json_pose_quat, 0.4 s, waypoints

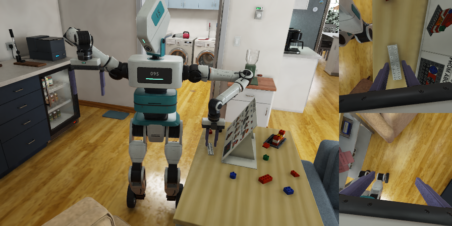R 407 -303 394, 0 0 -100, 0 -100 0, 128. L 263 352 37, -1 1 -100, 3 100 1, 40. Base. Camera 1542 114 812, -91 -1 -41, -3 100 3
{"right": {"position": [0.407, -0.303, 0.394], "rotation": [0.000, -1.000, 0.001, -0.001], "gripper": 0.128}, "left": {"position": [0.263, 0.352, 0.037], "rotation": [0.003, -0.013, -1.000, -0.003], "gripper": 0.040}, "base": [0.000, 0.000, 0.000]}

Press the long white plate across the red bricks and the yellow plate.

{"left": {"position": [0.263, 0.352, 0.034], "rotation": [0.000, -0.011, -1.000, -0.001]}}
